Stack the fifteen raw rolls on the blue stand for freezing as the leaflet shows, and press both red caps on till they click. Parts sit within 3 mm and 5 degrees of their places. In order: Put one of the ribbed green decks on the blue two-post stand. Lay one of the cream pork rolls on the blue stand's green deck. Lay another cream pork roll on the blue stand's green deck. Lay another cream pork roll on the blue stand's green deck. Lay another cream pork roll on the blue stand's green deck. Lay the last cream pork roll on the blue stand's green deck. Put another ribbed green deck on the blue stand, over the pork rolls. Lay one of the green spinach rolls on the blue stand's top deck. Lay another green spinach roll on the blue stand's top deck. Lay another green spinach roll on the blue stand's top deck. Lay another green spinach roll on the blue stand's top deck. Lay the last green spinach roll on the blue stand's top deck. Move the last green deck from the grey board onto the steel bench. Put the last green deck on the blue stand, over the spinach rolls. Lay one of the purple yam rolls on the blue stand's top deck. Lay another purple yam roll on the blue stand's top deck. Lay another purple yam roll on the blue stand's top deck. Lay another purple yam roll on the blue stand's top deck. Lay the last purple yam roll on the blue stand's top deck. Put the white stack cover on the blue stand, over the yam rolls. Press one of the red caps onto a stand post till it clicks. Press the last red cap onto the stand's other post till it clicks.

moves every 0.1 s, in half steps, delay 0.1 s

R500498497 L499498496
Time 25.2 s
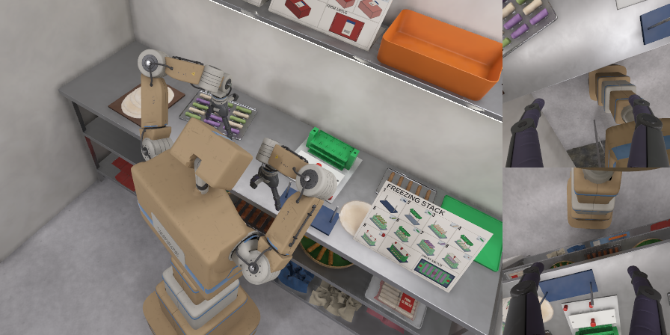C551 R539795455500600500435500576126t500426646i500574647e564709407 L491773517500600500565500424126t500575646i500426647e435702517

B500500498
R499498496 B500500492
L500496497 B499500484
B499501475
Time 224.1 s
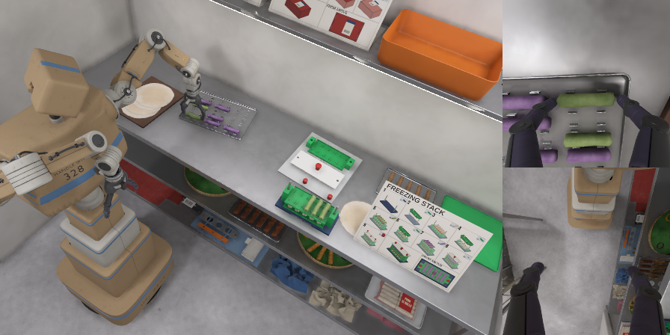C551 R408795440500600500551500586126t500426646i500574647e371709401 L454849614500600500407500537093t500556646i500447647e413741608

Lt500495500i500504500
L496496500i500504500
hold
Lt500502500i500500499
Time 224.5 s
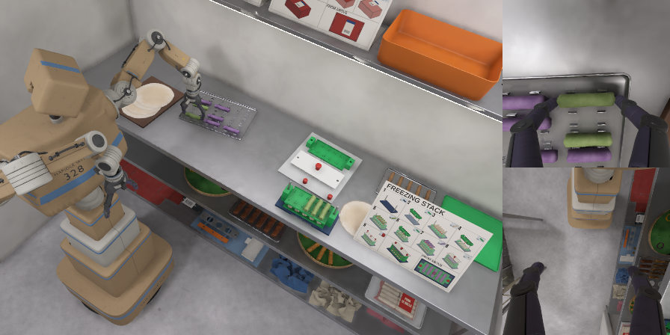C551 R408795440500600500551500586126t500426646i500574647e371709401 L454849614500600500407500537086t500552646i500449647e413741608

Lt500498500i500506500
Lt500496500i500509500
L498494499t500494500i500509500
L498484499t500493500i500509500
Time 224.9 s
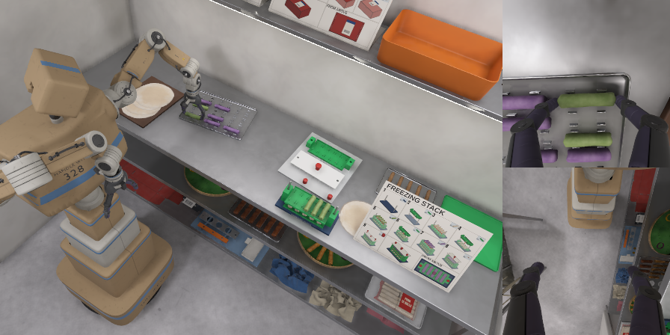C551 R408795440500600500551500586126t500426646i500574647e371709401 L454849614500600500407500537084t500552646i500451647e413741608

L497468498500502500500t500493500i500509500
L497446498500512500500t500493500
L497426498500524500500i500509500
L498412496500540500500
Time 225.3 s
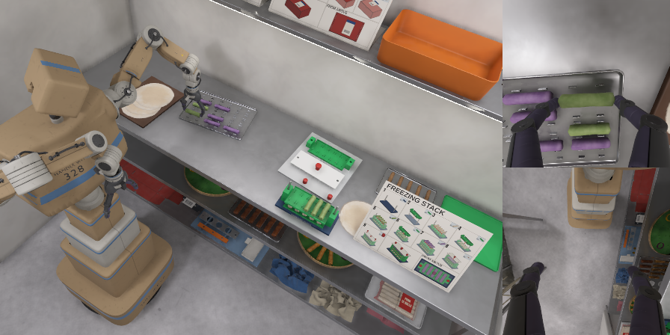C551 R408795440500600500551500586126t500426646i500574647e371709401 L454842614500600501409500542081t500550646i500452647e411738608

L501408487500556500500
L513422463499562502500
L524442438499562502500t500493500i500509500
L532458421499564502500
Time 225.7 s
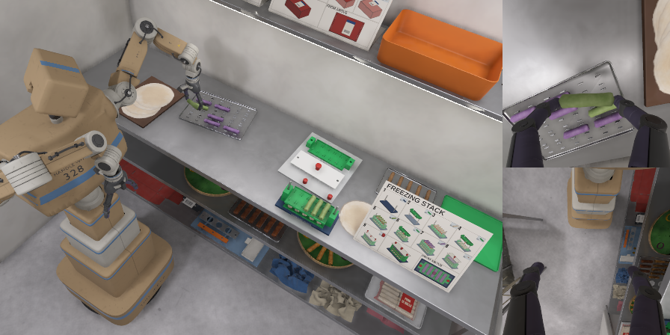C551 R408795440500600500551500586126t500426646i500574647e371709401 L456825608500600501433500574079t500549646i500454647e407728605

L534470415500562500500
L533476412500562500500
L533478412498564499500
L534478415497562501500
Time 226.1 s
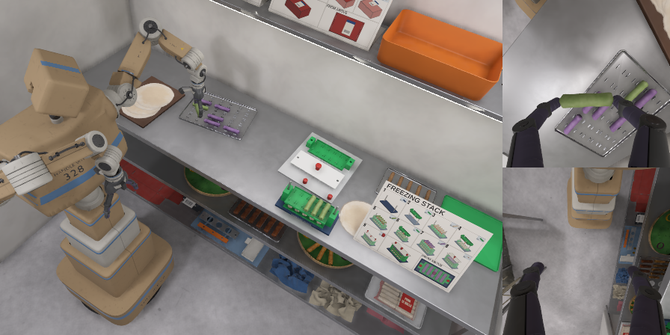C551 R408795440500600500551500586126t500426646i500574647e371709401 L464819590500600501474499596077t500548646i500454647e414725601

L534478415497562501500
L534478415500562500500t500494500i500509499
L534478415500560500500
L529478422498554499500
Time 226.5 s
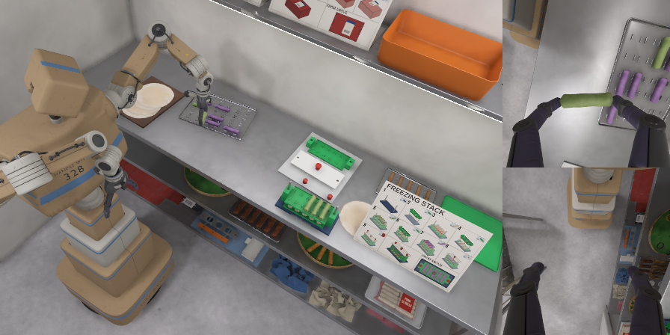C551 R408795440500600500551500586126t500426646i500574647e371709401 L472815572500600501519499598075t500547646i500455647e425725596

L525480433498546499500t500496500i500505500
L519486450498534499500t500497500i500503500
L513490468498522499500t500498500i500502500
L504492486497512501500i500501500
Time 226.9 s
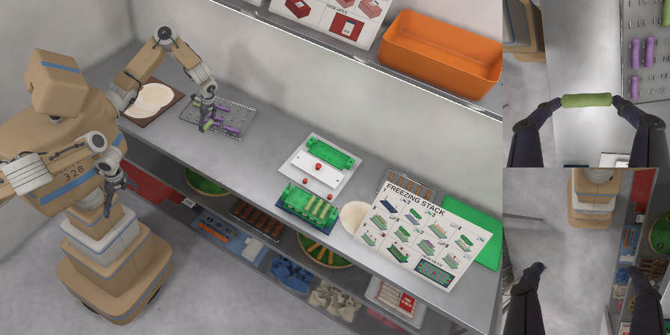C551 R408795440500600500551500586126t500426646i500574647e371709401 L477812560500600501548499588075t500547646i500456647e434721587

Lt500499500
L496496500498500499500i500501500
hold
hold
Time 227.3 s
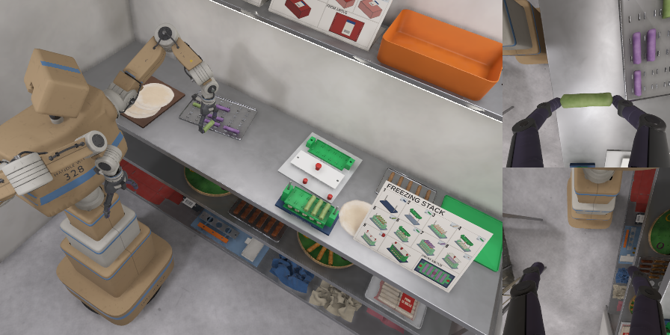C551 R408795440500600500551500586126t500426646i500574647e371709401 L478811559500600500551500586076t500548646i500455647e434720586

Lt500499500i500501500
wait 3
L496498500t500498500i500504500
Li500505500
Lt500497500
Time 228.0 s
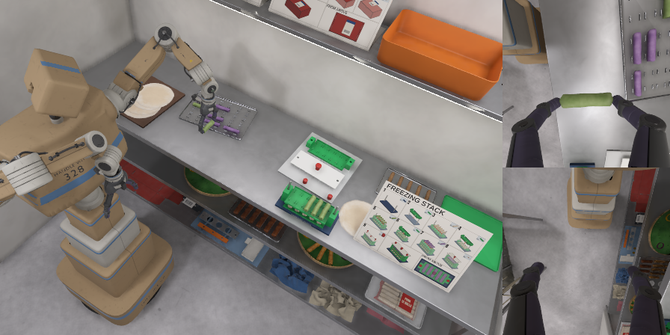C551 R408795440500600500551500586126t500426646i500574647e371709401 L478812559500600500551500586077t500548646i500454646e434720586

L497496501
Li500504500
Lt500498500 B503500500
Li500503500 B507500500
B512499500
B516499499
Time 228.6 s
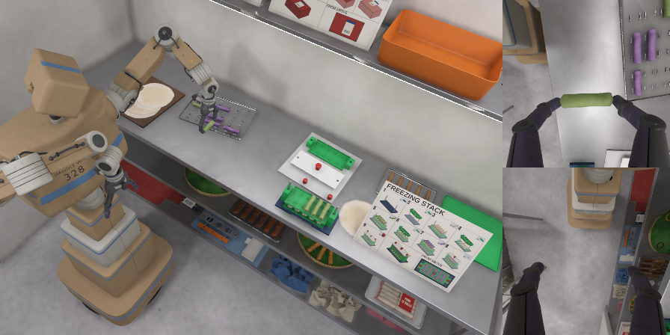C551 R409795440500600500551500586126t500426646i500574647e372709400 L478812558500600500551500586077t500548646i500454647e436721585

B519499499
B523499499
B527498500
B531498500
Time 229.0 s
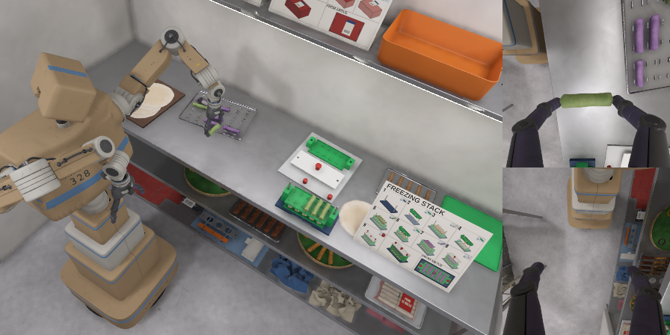C551 R416795435500600500551500586126t500426646i500574647e378709396 L486812553500600500551500586077t500548646i500454647e442720581

B533498499
B536498498
B540498499
B542497499
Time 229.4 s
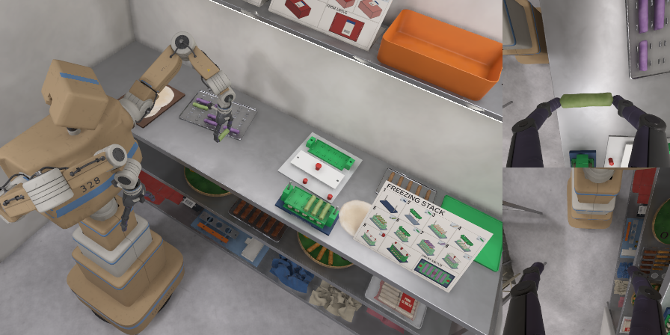C551 R427795427500600500551500586126t500426646i500574647e389709388 L497812545500600500551500586077t500548646i500454647e454720573

B543497499
B545497499
B547497499
B548497498
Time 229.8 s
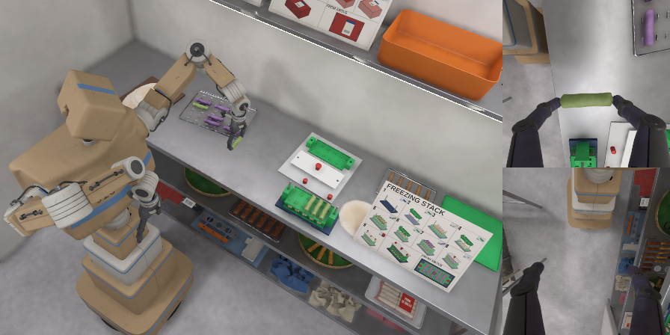C551 R443795416500600500551500586126t500426646i500574647e405709377 L513812535500600500551500586077t500548646i500454647e470720562

B549497498
B550497499
B552497499
B551497498
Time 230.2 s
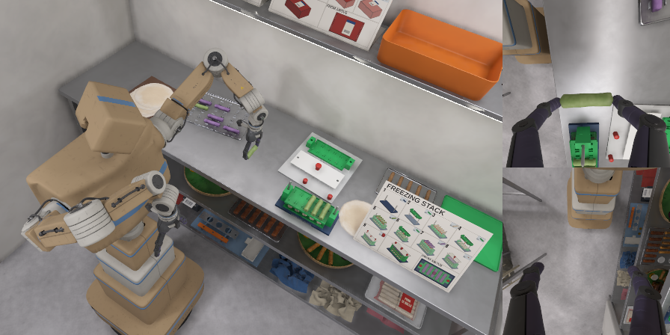C551 R460795404500600500552500586126t500426646i500574647e421709366 L530812522500600500552500586077t500548646i500454647e487721550

B550497498
B550497499
B548498499
B546498499
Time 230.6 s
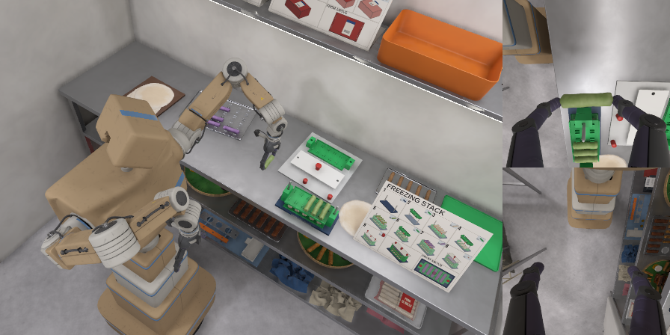C551 R477795392500600500552500585126t500426646i500574647e439709353 L548812509500600500552500585077t500548646i500454647e505721538

B546497499
B543497499
B541497498
B538498498
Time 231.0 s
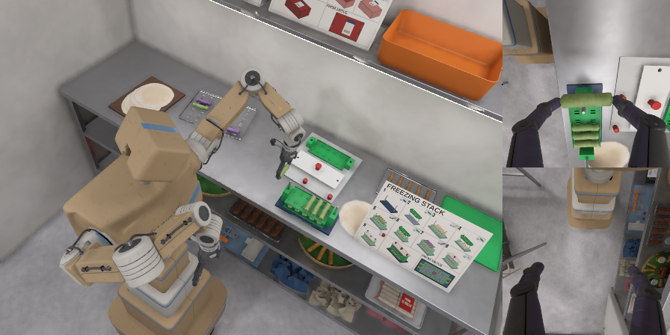C551 R493795381500600500552500585126t500426646i500574647e454709342 L565812498500600500552500585077t500548646i500454647e522721526

B536498499
B532498500
L496496500 B530498499
B527499499
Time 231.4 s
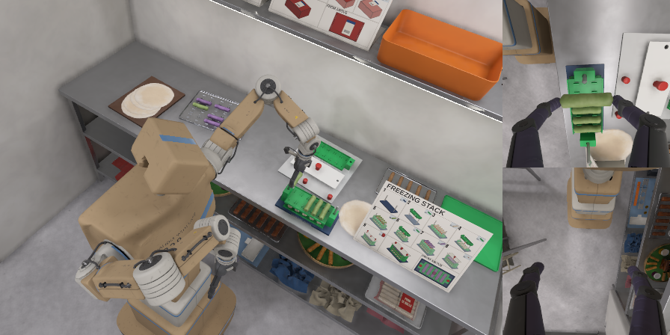C551 R505795372500600500553500585126t500426646i500574647e467709334 L577812489500600500553500585077t500548646i500454647e534721517

B523499499
B519499500
B514499500
B510499500
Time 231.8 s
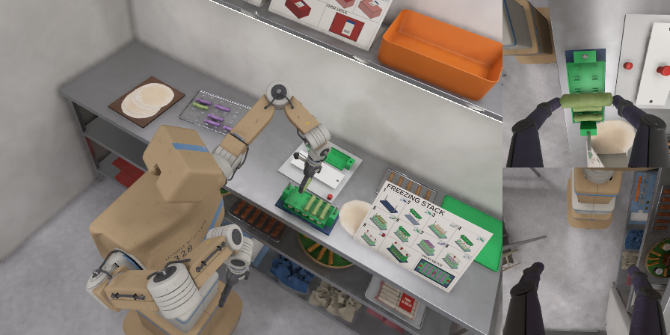C551 R514795366500600500553500585126t500426646i500574647e475709328 L586812483500600500553500585077t500548646i500454647e543721511

B507500500
hold
hold
hold
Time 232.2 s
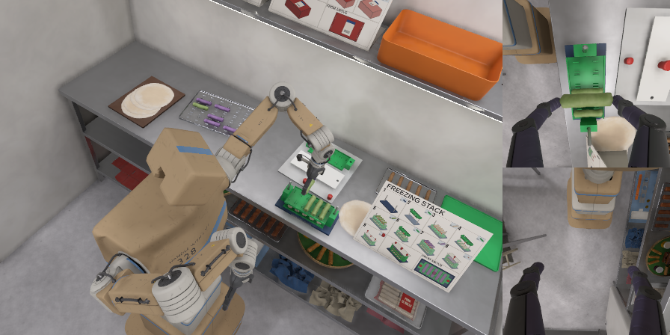C551 R516795364500600500553500585126t500426646i500574647e477709326 L588812481500600500553500585077t500548646i500454647e546721510

hold
hold
hold
hold
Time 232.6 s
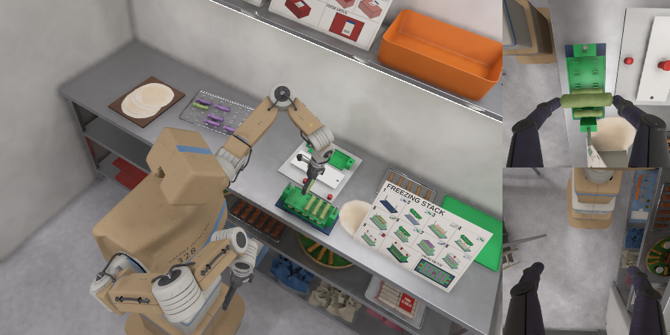C551 R516795364500600500553500585126t500426646i500574647e477709326 L588812481500600500553500585077t500548646i500454647e546720509

hold
L495516501
L495540501
L492562502
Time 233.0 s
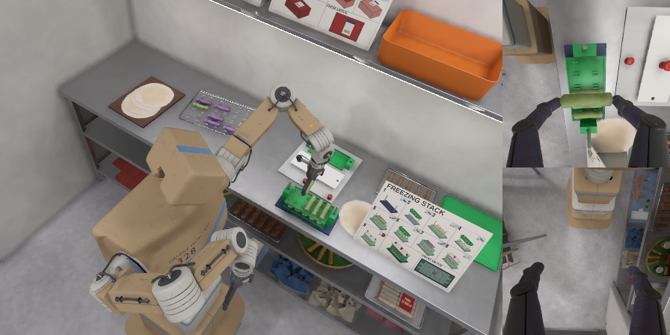C551 R516795364500600500553500585126t500426646i500574647e477709326 L588814481500600500553500585077t500548646i500454647e546721510

L491570504
L492558502
L495540501
L495522501
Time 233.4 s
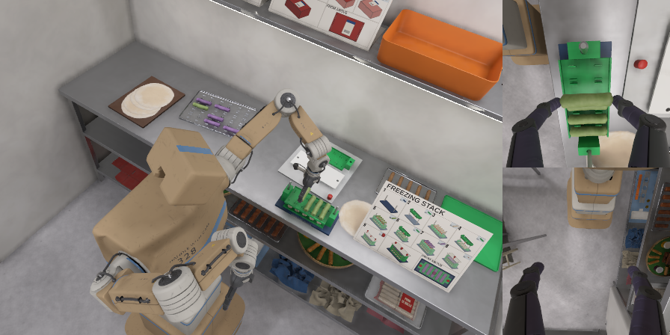C551 R516795364500600500553500585126t500426646i500574647e477709326 L587828482499600500553500585077t500548646i500454647e550729511

L496510500
L496504500
hold
hold
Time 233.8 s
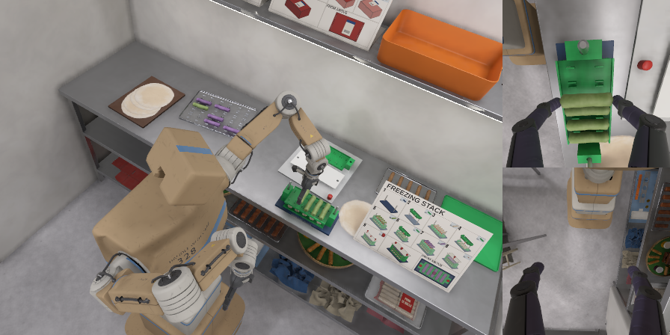C551 R516795364500600500553500585126t500426646i500574647e477709326 L587831482500600500553500585077t500548646i500454647e551731511

L498496499
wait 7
L497510498
L497524498501498498500
L497528498
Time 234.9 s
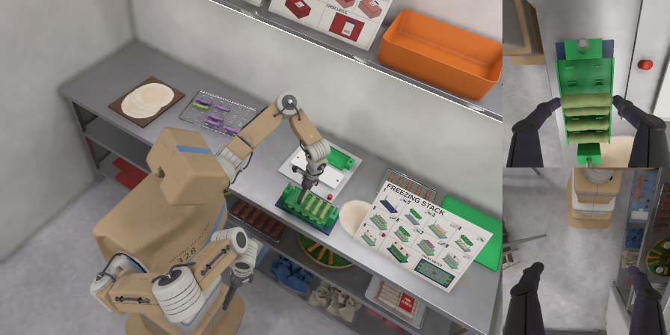C551 R516795364500600500553500585126t500426646i500574647e477709326 L587832482500600500553500585077t500548646i500454647e552732511

L497522498
L496510500
L496500500498500499500
hold
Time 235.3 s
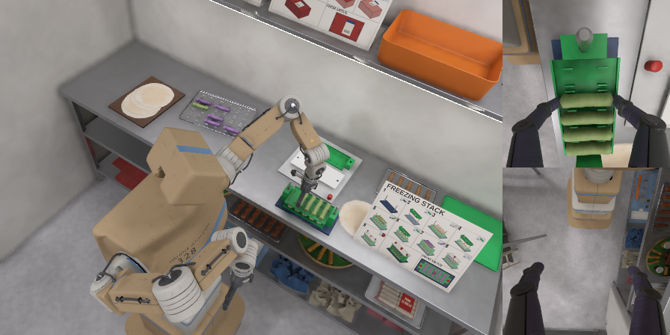C551 R516795364500600500553500585126t500426646i500574647e477709326 L587837482500600501552499585077t500548646i500454647e554734511

Li500502500
Lt500499500
L498496499i500501500
L498494499t500501500i500499500
Lt500503500i500497500
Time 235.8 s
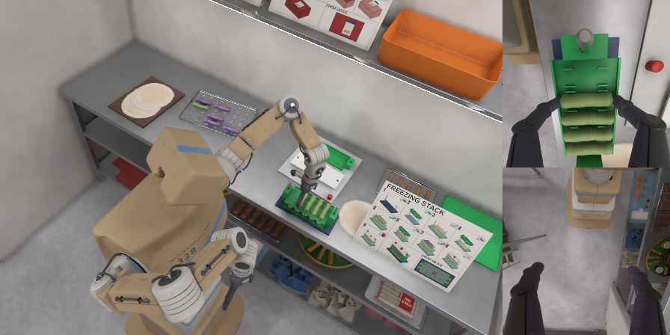C551 R516795364500600500553500585126t500426646i500574647e477709326 L587837482500600500552500585077t500548646i500454646e553734511

Lt500505500i500495500
L496494500t500513500i500486500
L496490500t500510500i500488500
L497476501i500492500
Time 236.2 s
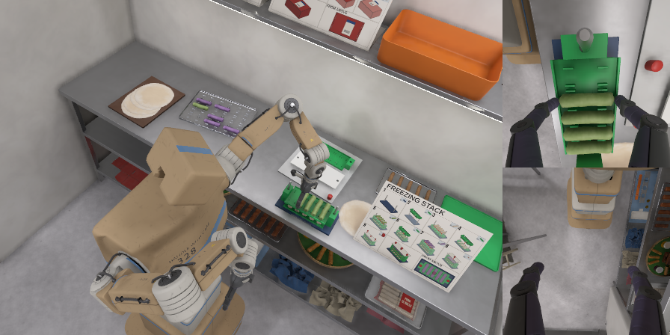C551 R516795364500600500553500585126t500426646i500574647e477709326 L587837482501600500552500585089t500554646i500448647e553734511

L497460501
L496436500
L497416498
L496414500
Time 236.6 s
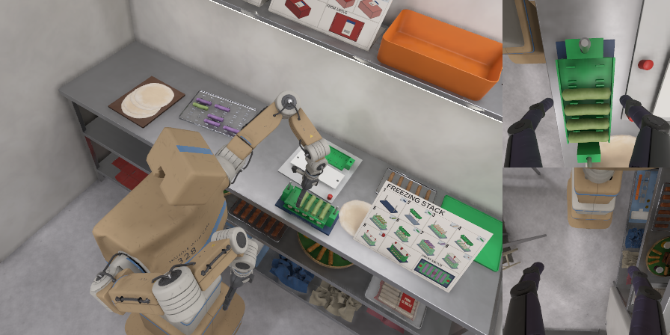C551 R516795364500600500553500585126t500426646i500574647e477709326 L587829482501600500552500585104t500561646i500440647e550730512

L496424500
L497444501
L498460499
L498478499
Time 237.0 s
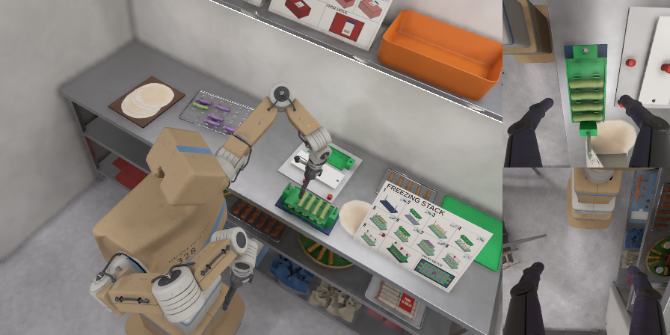C551 R516795364500600500553500585126t500426646i500574647e477709326 L587814482501600500552500585104t500561646i500440647e545722512

hold
hold
hold
B498500500
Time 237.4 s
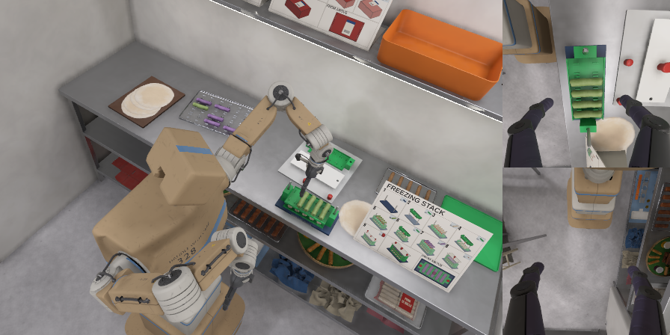C551 R516795364500600500553500585126t500426646i500574647e477709326 L587811482501600500552500585104t500561646i500440647e545721511

B493502500
B486504500
L494496503 B478505500
L493496505500500500500 B471507500
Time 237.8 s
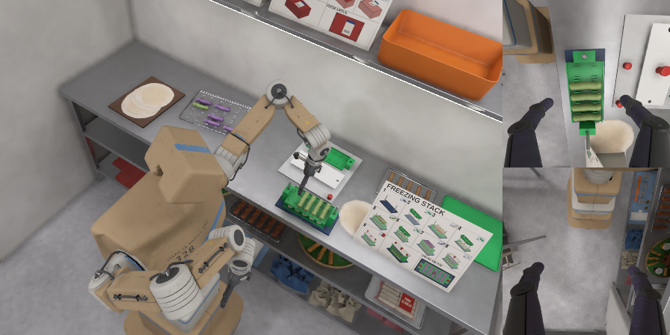C551 R513796367499600500553500585126t500426646i500574647e475709328 L585812484500600500552500585104t500561646i500440647e542721514

B464509500
B457510500
B451512500
B444513500
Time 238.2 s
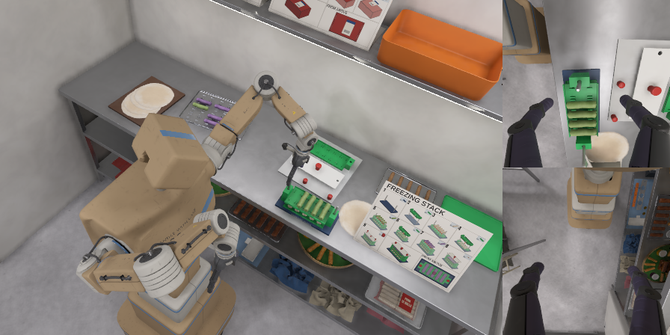C551 R502795379500600500553500585126t500426646i500574647e465709339 L573812497500600500552500585104t500561646i500440647e532721524

B441514500
B435516500
B434516500
B430517500
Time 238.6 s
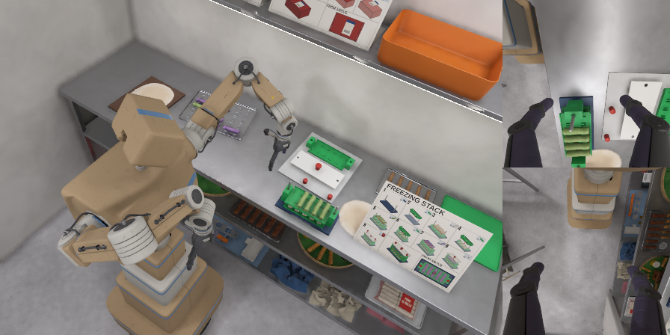C551 R483795398500600500553500585126t500426646i500574647e447709357 L554811516500600500552500585104t500561646i500440647e514721542

B430517501
B428517501
B428517500
L497496498 B429517500
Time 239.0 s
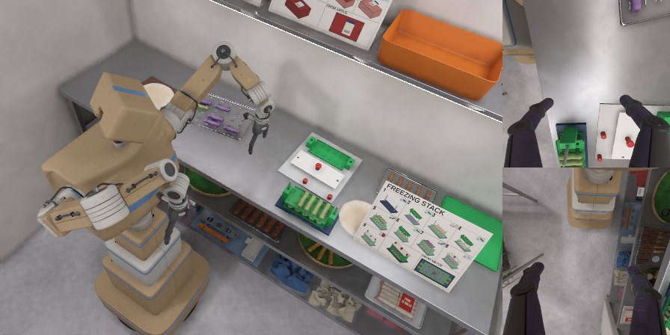C551 R461795420500600500553500585126t500426646i500574647e425709379 L532811538500600500552500585104t500561646i500440647e492721564

B431517500
B434516500
B437515500
B443514500
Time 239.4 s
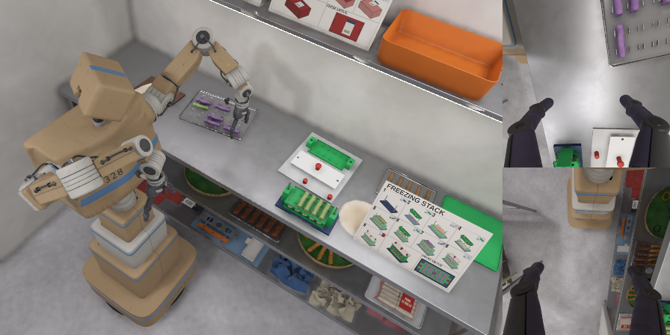C551 R440795441500600500553500585126t500426646i500574647e404709400 L511811559500600500552500585104t500561646i500440647e471721585

B447513500
B454511500
B458510500
B466508500
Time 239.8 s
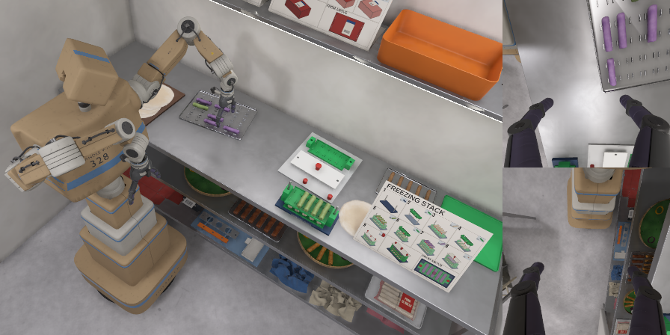C551 R425795457500600500553500585126t500426646i500574647e388709417 L496811574500600500552500585104t500561646i500440647e455721601

B473506500
B480505500
B488503500
hold
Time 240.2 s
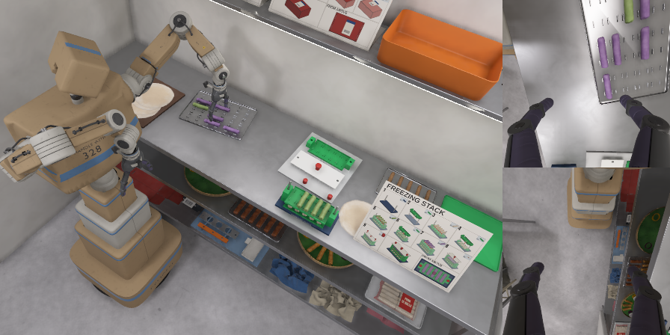C551 R417795464500600500553500585126t500426646i500574647e379709426 L488811582500600500552500585104t500561646i500440647e446721610

hold
hold
hold
hold
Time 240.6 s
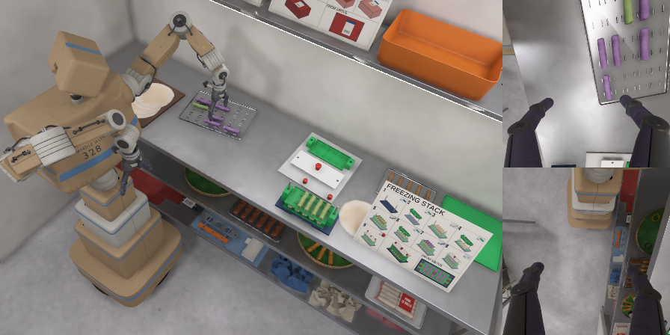C551 R417796464500600500553500585126t500426646i500574647e378709426 L488811582500600500552500585104t500561646i500440647e445721611

L487500514500490500500
L481502528500476500500
L473506547500460500500
L466510561500448500500
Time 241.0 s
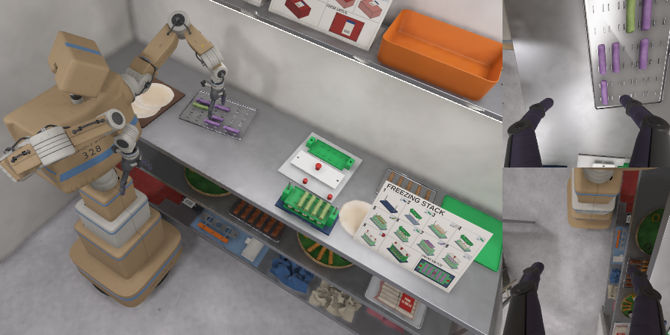C551 R417795465500600500553500585126t500426646i500574647e378709427 L486812586500600500542500591104t500561646i500440647e443722614

L461514570500440500500e456504532
L458514573502438501500e449488524
L457510574503436499500
L457512577500436500500
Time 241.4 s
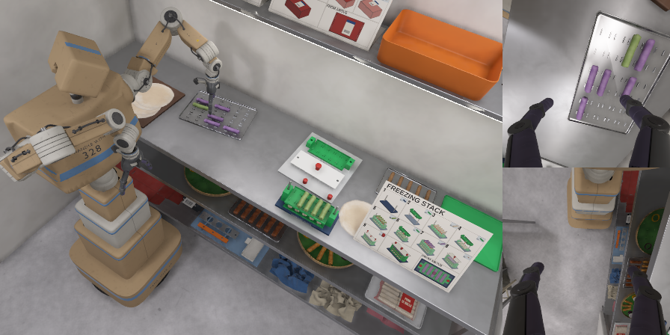C551 R417795465500600500553500585126t500426646i500574647e378709426 L478816601500600500499500600104t500561646i500440647e434724622

L457514577500436500500
L458518575502436501500
L458522573502436501500
L461528570502438501500
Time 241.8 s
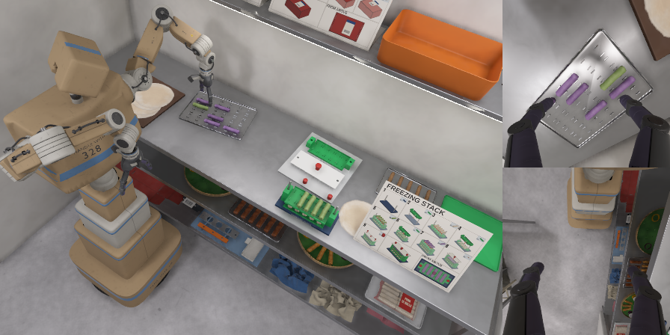C551 R417795465500600500553500585126t500426646i500574647e378709426 L470820618500600499453501588104t500561646i500440647e422724627

L464540562502436501500
L468552555502436501500
L477558540501442498500
L486556524501452498500
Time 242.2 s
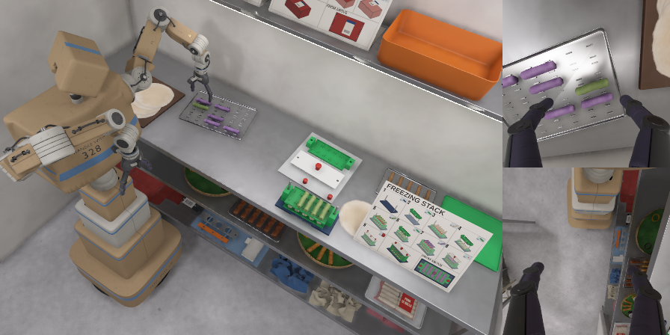C551 R417795465500600500553500585126t500426646i500574647e378709426 L463830631500600499418500558104t500561646i500440647e417728630

L491540511501466498500
L494526506503478499500
R497498498 L495514501502490501500
L496508500500496500500
